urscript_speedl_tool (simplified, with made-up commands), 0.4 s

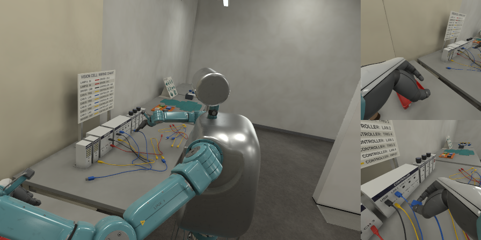R -215 554 1347, -66 75 -5, 1 7 100, 2, tips 17 35 124, 16 60 125, 7 45 62. L -359 461 508, 36 74 56, 84 0 -54, 16, tips 15 -25 124, 16 -68 125, 7 -43 74. Base. Camera 694, 5 31 95, 99 -14 0

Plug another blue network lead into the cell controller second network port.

right: speedl(in_tool([0.061, 0.146, 0.089, -0.39, 0.06, 0.50]), a=5)
right: rq_move(255)
right: set_thumb([0.000, 0.000, 0.000])
right: set_index([0.000, 0.000, 0.000])
right: set_middle([0.000, 0.000, 0.000])
left: speedl(in_tool([0.000, 0.000, 0.000, 0.00, 0.00, 0.00]), a=5)
left: rq_move(211)
left: set_thumb([0.000, 0.000, 0.000])
left: set_index([0.000, 0.000, 0.000])
left: set_middle([0.000, 0.000, 0.000])
set_base([0.000, 0.000, 0.000])
